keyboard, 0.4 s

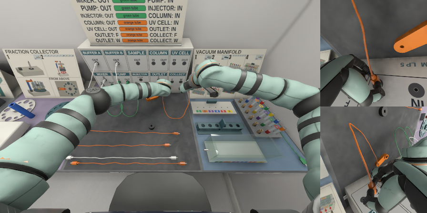R 144 377 422, 35 62 70, -87 49 1, 3, tips 15 28 90, 17 49 91, 5 38 52. L 25 469 550, -25 23 94, -66 -75 1, 3, tips 17 -28 91, 15 -49 92, 6 -38 53. Base. Head 0 46. Camera 1392, 0 78 62, 100 0 0

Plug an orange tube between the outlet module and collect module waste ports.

R> x3 L> z6 thumb 0 29 19 index -6 -28 21
